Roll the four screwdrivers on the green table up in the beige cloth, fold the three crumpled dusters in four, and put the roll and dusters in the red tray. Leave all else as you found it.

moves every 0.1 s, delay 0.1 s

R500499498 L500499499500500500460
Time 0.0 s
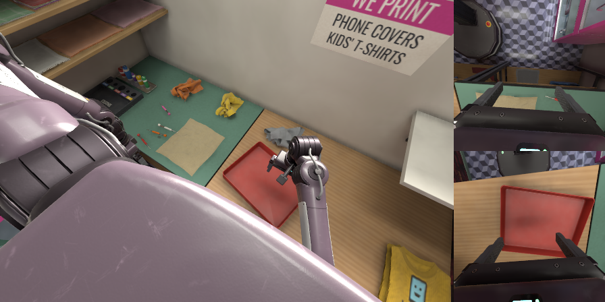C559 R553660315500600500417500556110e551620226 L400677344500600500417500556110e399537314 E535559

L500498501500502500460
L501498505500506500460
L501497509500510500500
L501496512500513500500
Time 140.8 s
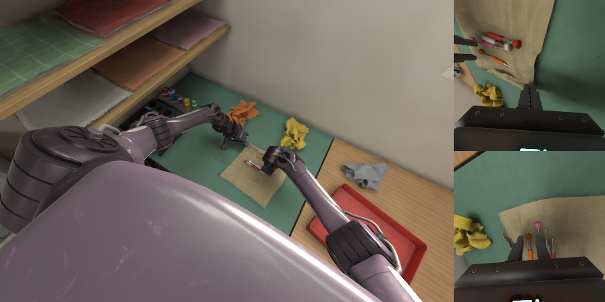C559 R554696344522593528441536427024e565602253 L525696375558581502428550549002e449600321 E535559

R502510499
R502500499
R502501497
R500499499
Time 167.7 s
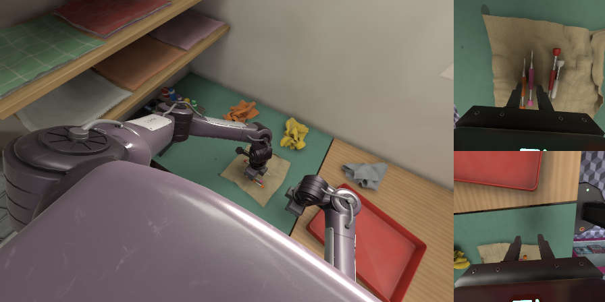C559 R562676296505600507444509418034e554622212 L531697333500600500562500578030e464594327 E535559

hold
L500495500500499500500
L501491502
L504491506500499500500
L507493511
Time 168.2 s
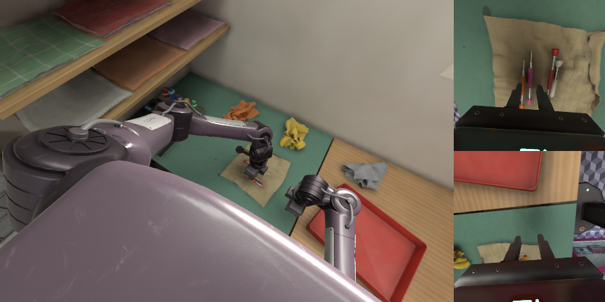C559 R562676296505600507444509418034e554622212 L531695333500600500561500579030e464593327 E535559

L508496514
L509498515501499500500
L509500515
L508502514500500500500
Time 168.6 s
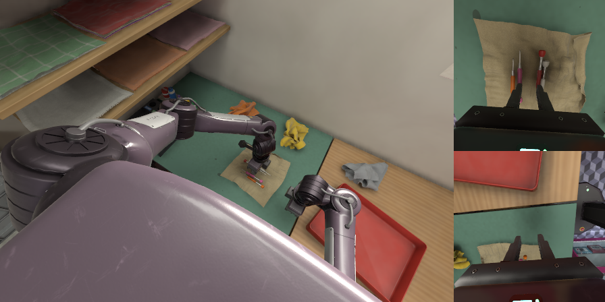C559 R562676296505600507444509418034e554622212 L534694340500600500560500580030e468592328 E535559

L506508509
L503514504
L500513500
L499507499
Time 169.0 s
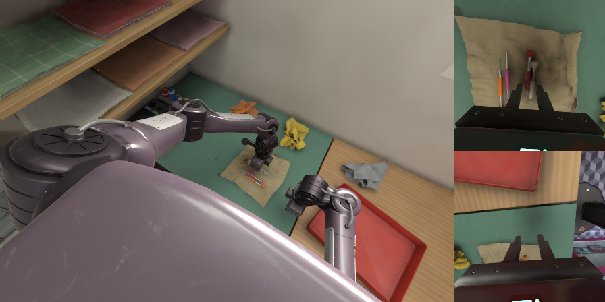C559 R562676295505600507444509418034e554622212 L537698344500600500560500580030e474592326 E535559

L500503499
hold
hold
hold
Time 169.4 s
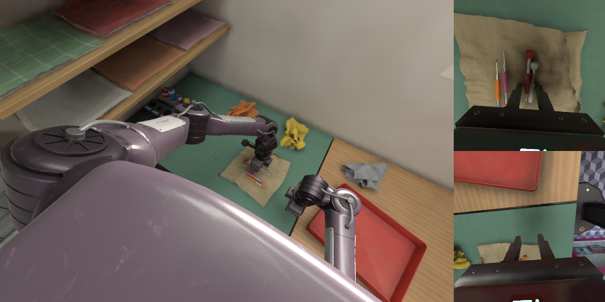C559 R562676295505600507444509418034e554622212 L537700344500600500560500580030e475593325 E535559

L499499499500500500497
L499499499500500500496
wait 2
L499499499500500500497
hold
L500499499501500500497
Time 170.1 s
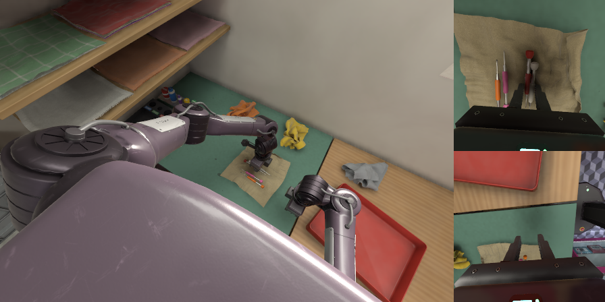C559 R562676295505600507444509418034e554622212 L537700344500600500560500580023e475593325 E535559

hold
L499499499500500500497
hold
hold
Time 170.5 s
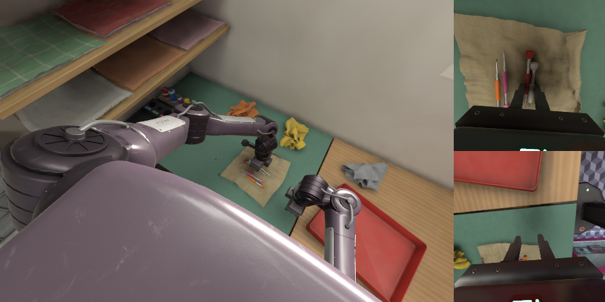C559 R562676295505600507444509418034e554622212 L537700344500600500560500580020e475593325 E535559

L500499499500500500496
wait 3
L499499498500500500508
hold
hold
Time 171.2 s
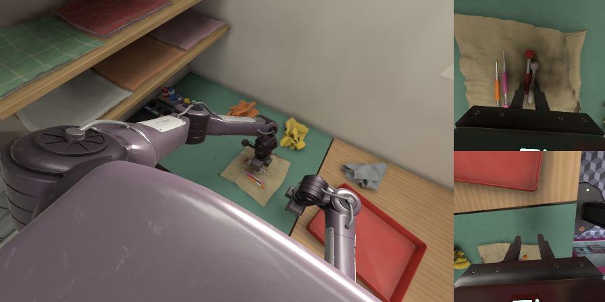C559 R562676295505600507444509418034e554622212 L537700344500600500560500580019e475593325 E535559

hold
hold
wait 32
L500496499
L500493499
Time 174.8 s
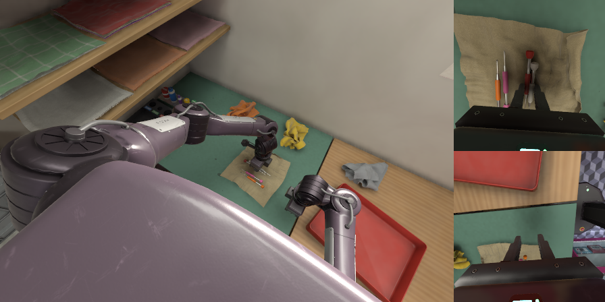C559 R562676295505600507444509418034e554622212 L537700344500600500560500580020e475593325 E535559

L498491498
L497491496
L496493493
L495496491500499500500
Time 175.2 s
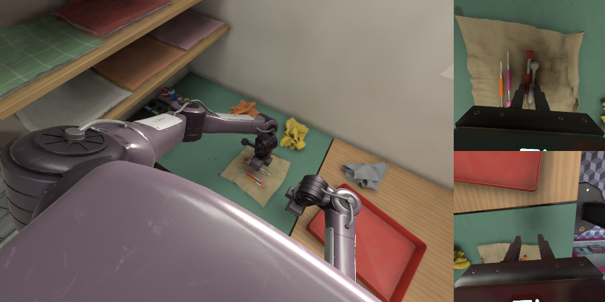C559 R562676295505600507444509418034e554622212 L537697344500600500560500580020e473592326 E535559

L494498490500498500500
L495499489
L494500490
L495501491500499500500
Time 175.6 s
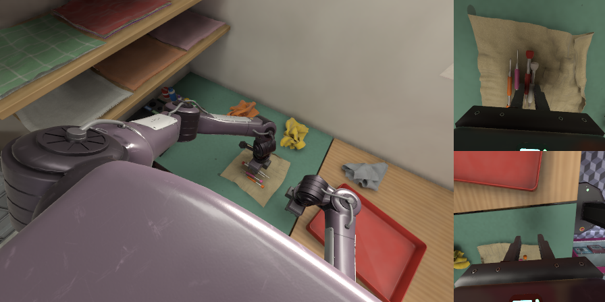C559 R562676295505600507444509418034e554622212 L534696339500600500559500581020e469593327 E535559

L497502494
L498502497
L498501498
hold
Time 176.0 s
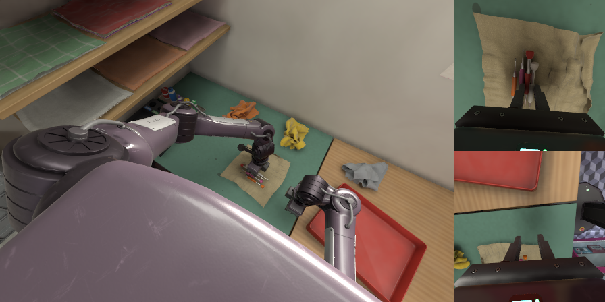C559 R562676296505600507444509418034e554622212 L533697337500600500558500581020e467594326 E535559

hold
hold
L500499499500500500514
hold
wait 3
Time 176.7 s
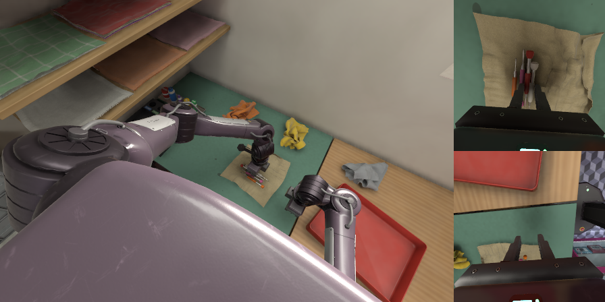C559 R562676296505600507444509418034e554622212 L533697337500600500558500581029e467594326 E535559

hold
hold
hold
R493502501500501500500 L499494499
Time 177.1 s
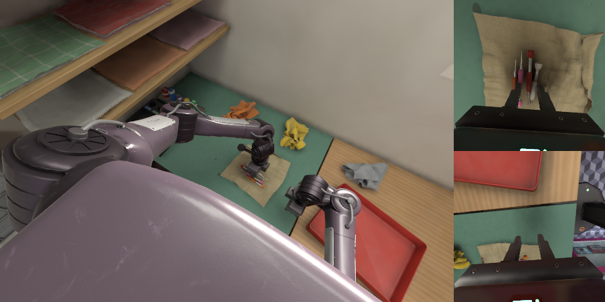C559 R562676296505600507444509418034e554622212 L533697337500600500558500581034e467594326 E535559

R486505504499502500500e504500501 L498488499500501500500
R480507507499503500500e505499504 L495485499500502500500
R474509508499504501500 L492484497500502500500
R473511509 L487488496501501500500e487493506
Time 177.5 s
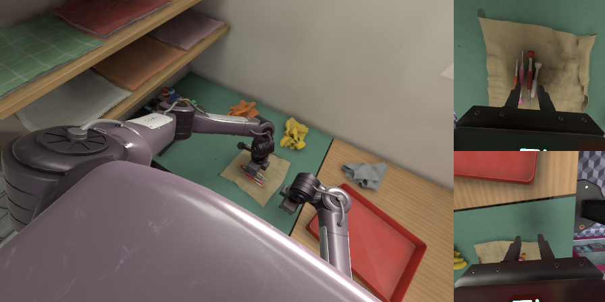C559 R556678298505600506441508419034e555622213 L532693337500600500560500580034e465592328 E535559

R473512510499501501500 L483494495
R475512510 L477497493501500499500
R477510509500500501500 L472498492
R480509507500500501500 L470498491501500499500
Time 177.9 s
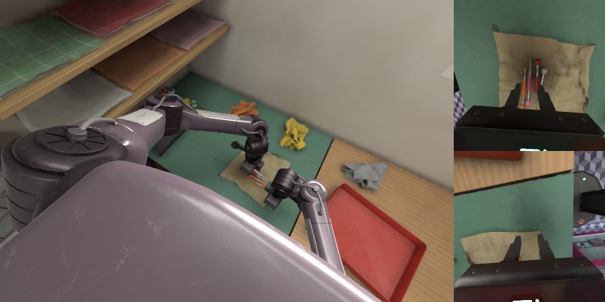C559 R545684302504600504439506421034e559621218 L524690335501600501560499580034e456590330 E535559

R483509506 L470499490
R486508505500500501500 L470499490
R489507505499500501500 L472499492501500500500
R492505503 L479499493
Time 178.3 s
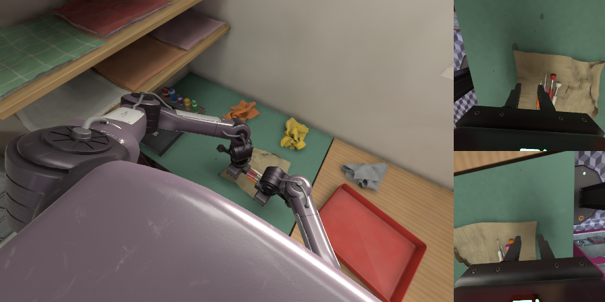C559 R537688306503600503439505421034e560620223 L511690331502600502560497580034e442588329 E535559

R495502501 L487500495
L494500497
R500500499
L501499498
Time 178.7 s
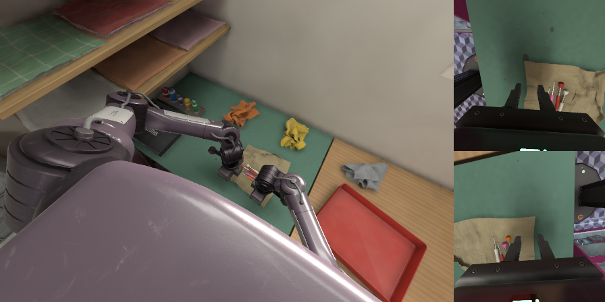C559 R535690307503600502439504421034e560619225 L505690330502600503560497580034e436587328 E535559

hold
R500500498500500500496 L500499499500500500496
R500502498 L500502498
R499506497 L499506498
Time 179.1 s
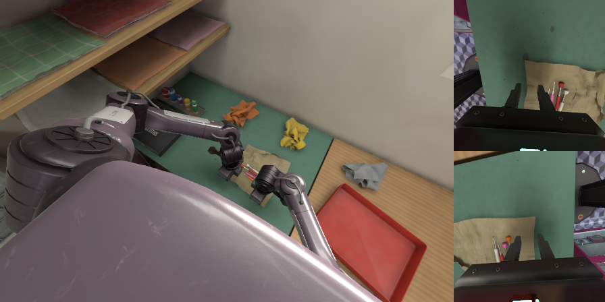C559 R535690307503600502439504421034e559619226 L505690330502600503560497580034e436587328 E535559

R499509496 L499509497
R499511496 L499511497
R499512497 L500512498
R499512497 L500512499
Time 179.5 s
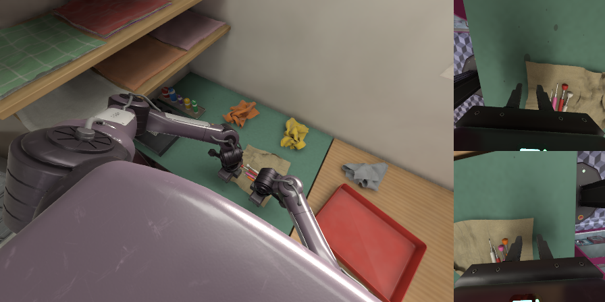C559 R534694306503600502439503421030e561619226 L504694329502600503560497580030e437588327 E535559

R500512498 L500512498
R500512499 L499512498
R501509499 L500509499
R500505499 L500505499
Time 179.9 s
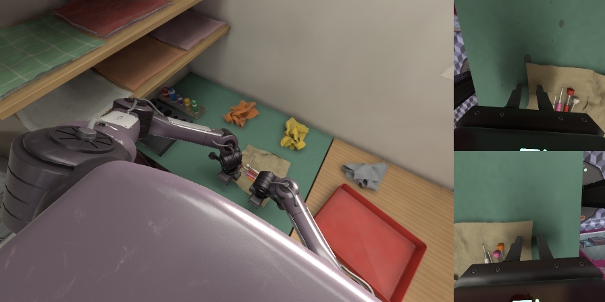C559 R534700306503600502439503421030e562618227 L504700329502600503560497580030e438591326 E535559

R500502498
hold
hold
R500501498500500500497 L500501499500500500497
hold
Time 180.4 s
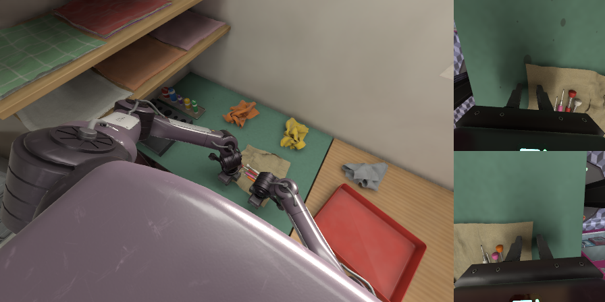C559 R534701306503600502439503421030e563618228 L504701329502600503560497580029e439591326 E535559

hold
R501501499501500500497
hold
R501501500500500500497 L501500499500500500497
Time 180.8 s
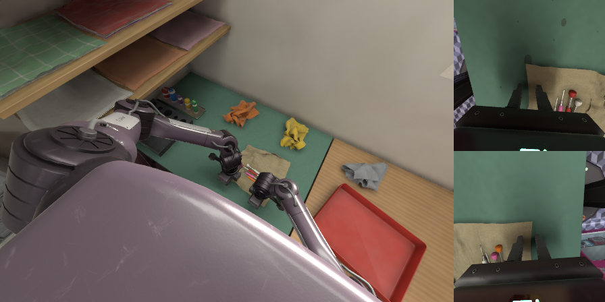C559 R534701306502600503440504420025e563618228 L504701329502600503560497580027e439591327 E535559

hold
R501501499500500500497 L500500499500500500497
hold
R500501498500500500497 L500501499500500500497
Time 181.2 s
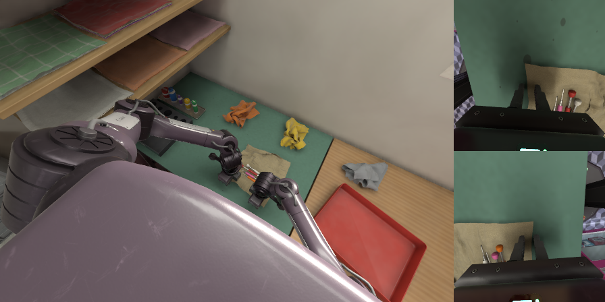C559 R534701306502600503440503420019e563618228 L504701329502600502560497580021e439591326 E535559

hold
R500501497500500500497 L499500498500500500497
hold
R499501497500500500497 L499501498500500500497
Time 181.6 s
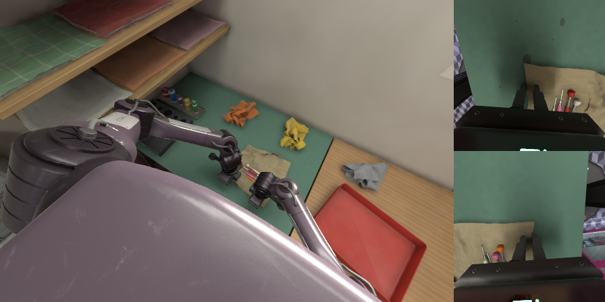C559 R534701306502600503439504421013e563618228 L504701329502600503560496580015e439591326 E535559

hold
R500501497500500500497 L499501497500500501497
hold
L499501498500501500497
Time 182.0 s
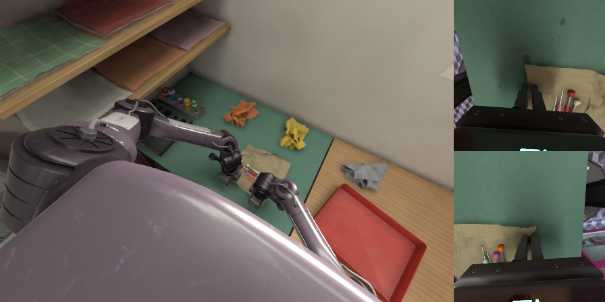C559 R534701306502600503439504421007e563618228 L504701329502600503560496580010e439591326 E535559

hold
hold
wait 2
R500502498499500500497 L499501499500500501497
hold
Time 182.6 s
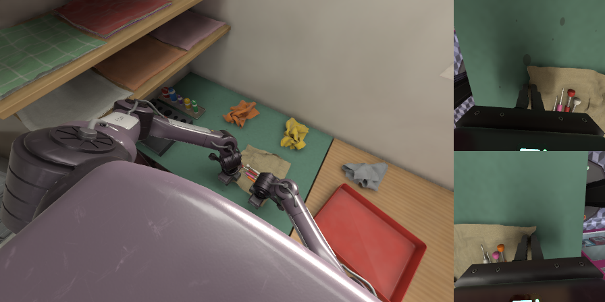C559 R534701306502600504439504421007e563618228 L505701329503600503561496579006e438591326 E535559

hold
R500502498500500500505
hold
R501502497499500500505
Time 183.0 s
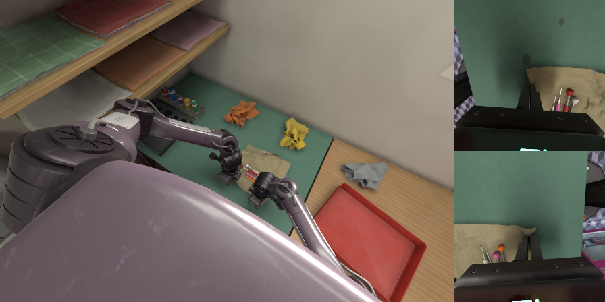C559 R534701306502600503439504421005e563618228 L505700330503600503561496579002e439591327 E535559

hold
hold
R501502497500500500505
hold
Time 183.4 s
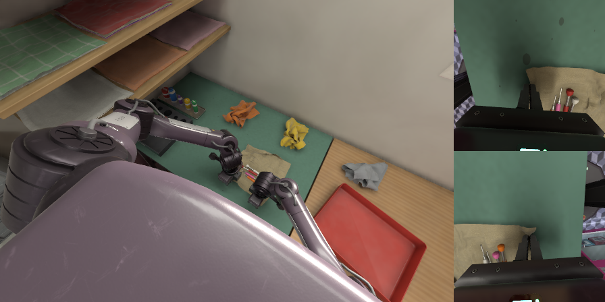C559 R534701306502600503439504421004e563618228 L505700329503600503561496579002e439591327 E535559

hold
R500499495 L497500495
R500497491 L497497492
R500496487500500500505 L497496487500499500500
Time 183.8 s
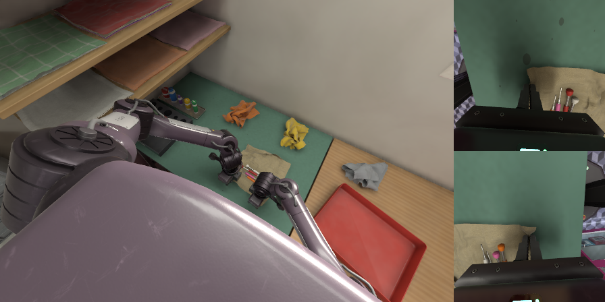C559 R534700306502600503439504421002e563618227 L504700329502600503561496579002e438591326 E535559

R500495485 L497496483
R500497482501499499500 L499497481
R500498482501498499500 L500498481501499499500
R501499483 L501498482e499500500
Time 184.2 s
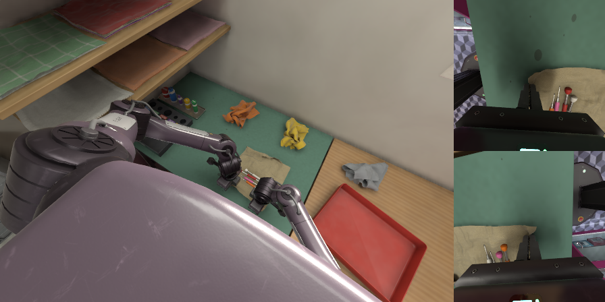C559 R534699300503600504440505420002e565619221 L503699322502600503560496580002e436591325 E535559

R501499483501499499500 L500499482501499499500
R501500483501499499500 L501499483501499499500
R501500483 L501499483501499500500
R501500487500499500500 L501499486
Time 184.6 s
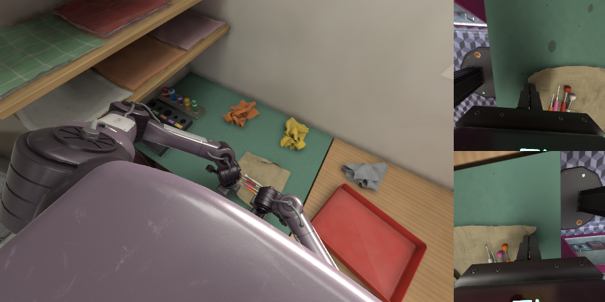C559 R534699292504600505441506419002e568620214 L504699315504600505558494581002e435592324 E535559

R501500492 L501500491
R501500496 L501500495
hold
hold
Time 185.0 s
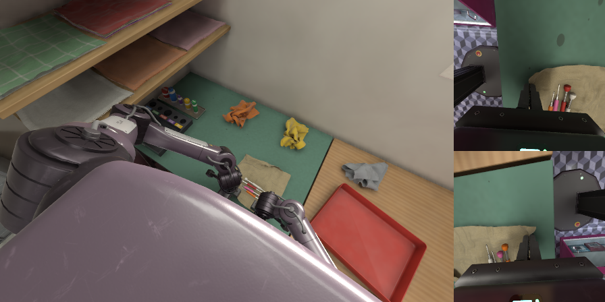C559 R534699289504600505442506419002e569620212 L504699311504600505558493581002e436593324 E535559

hold
hold
R500499499501500500500e506498505
Re509497509
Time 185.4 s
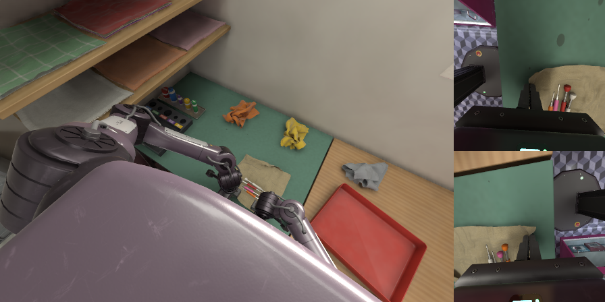C559 R534699289504600505442506419002e569620211 L504699311504600505558493581002e436593324 E535559

R501499499e507497509 L500499499500499500500
R500495500499499500500e498500505 L500495500
R500491501498499501500e490502501 L500491501499499501500
R501486503498499502500e485504501 L500487503498499501500
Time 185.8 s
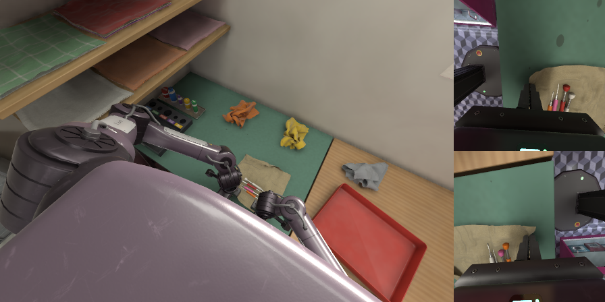C559 R534698289504600505443507418002e571619214 L504698311504600505557494582002e435593324 E535559

R502484505497499502500 L502484505497499502500
R504483508497499502500 L504484507497499503500
R506485509497500502500 L506485508497500502500
R507488511496500502500 L507487510497500502500
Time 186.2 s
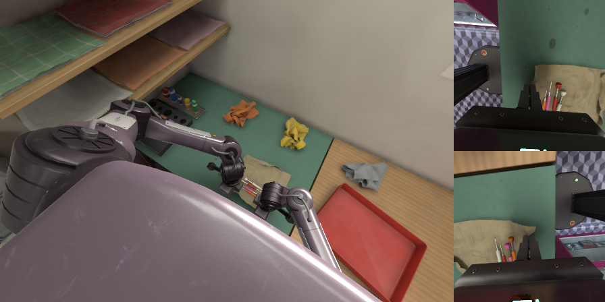C559 R536690293500600501444501417002e563621215 L505691314501600500556499583002e437591326 E535559

R507491511496500502500 L507490512497500503500
R508493513497500502500 L508494514496500503500
R509496514497500502500e496493525 L509496514496500503500
R510497515497500502500 L509498514497500503500
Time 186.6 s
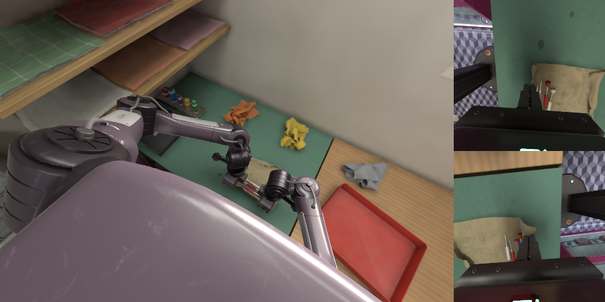C559 R539687299497600495444494417002e555620222 L508687320497600495556506582002e441590328 E535559

R510498514497500502500 L509499513497500503500
R510502513497500503500 L509501513497500502500
R510505512497500503500 L509504512497500502500
R509507512497500502500 L509507511497500503500
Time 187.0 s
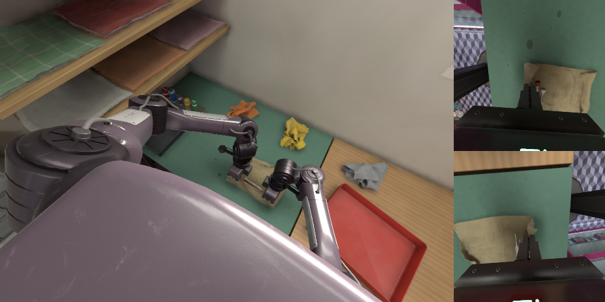C559 R543688305493599490444487418002e555617232 L512688327493599489556513582002e448590329 E535559

R508509511497500502500 L509510511497500502500
R507512509497500502500 L507512509497500502500
R506513507497500502500 L506511508498500502500
R505510504 L504508505499500501500
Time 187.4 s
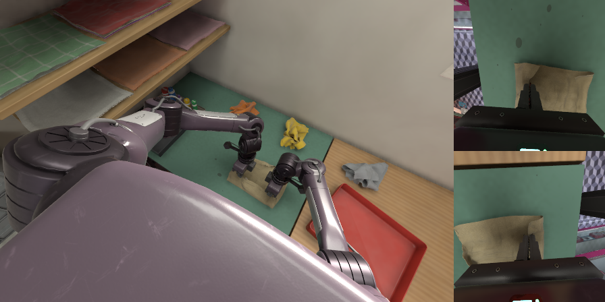C559 R546693310490598484445481419002e560612241 L516693332489598484555519581002e457591329 E535559

R503506501500501501500 L502505502499500501500
R502502499 L501502500
R501500499500500500500
hold
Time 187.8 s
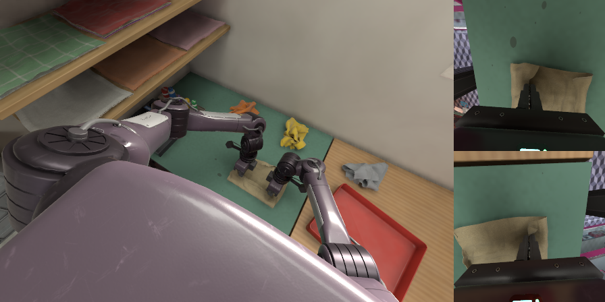C559 R548695312488598483444479419002e561610244 L517695333488598483555521581002e462592328 E535559

hold
R500499498500500500526 L500500499500500500526
hold
L500499498
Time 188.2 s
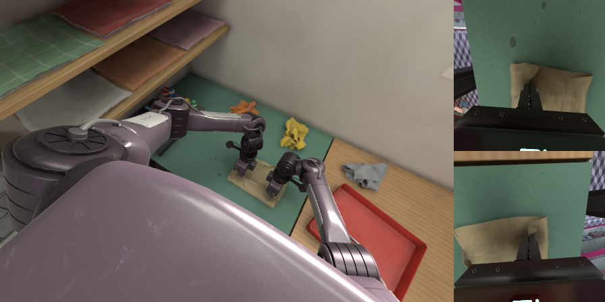C559 R548695312488598483445479419002e561610245 L517695333488598483555521581002e462592328 E535559

hold
hold
hold
hold
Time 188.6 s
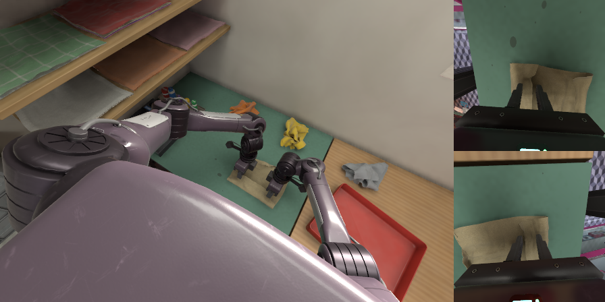C559 R548695312488598483445479419028e561610245 L517695333488598483555521581028e462592328 E535559

hold
R503499503502500499500 L503499504502500499500
R507499509504500498500 L507500509504500498500
R511500514505500497500 L511501514505500497500
R514500517505500496500 L513501517505500496500
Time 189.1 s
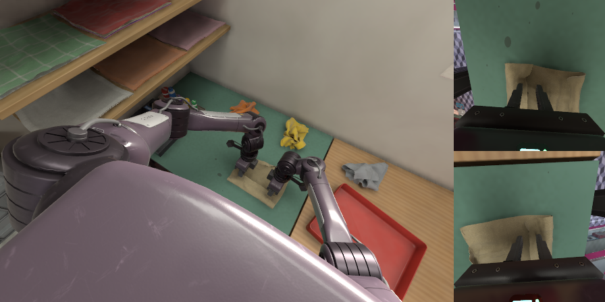C559 R550696315491599486444483419028e562609245 L519695336490599486556517581028e463592328 E535559

R513497517506500495500 L513497517506500495500
R511491516508500495500 L512491516507500495500
R508484511507500496500 L509484512507500495500
R506479506505500496500 L506479506506500496500
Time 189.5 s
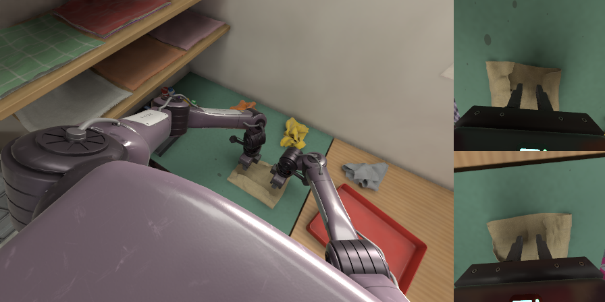C560 R554694322497600495444494418028e565608246 L523694343496600494556507582028e462591328 E535559

R504477503503500498500 L503477504
R503477502 L502477502
R502477502 L502477501
R501478501 L502478501500500500500
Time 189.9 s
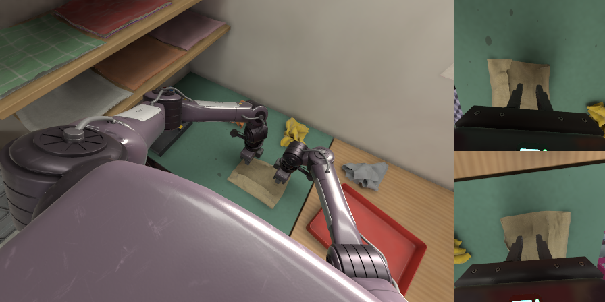C559 R557683325500600500444500417028e566609244 L526683346500600500556500583028e458587331 E535559

R500483499 L500483500
R500489498 L500489498
L500494498
R500498498
